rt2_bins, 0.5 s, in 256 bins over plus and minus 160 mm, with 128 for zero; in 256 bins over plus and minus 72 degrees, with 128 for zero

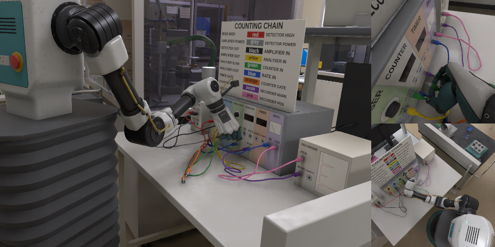R 559 -337 894, 63 6 -77, -43 -80 -42, 2, tips 19 33 107, 19 57 108, 6 45 63, -10 43 56, -22 42 51. Base. Camera -536 -775 1266, 82 50 -27, 52 -85 3

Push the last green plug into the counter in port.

0 134 125 124 129 130 133 255 128 128 128 128 128 128 128 128 128 128 128 128 128 128 128 128 128 128
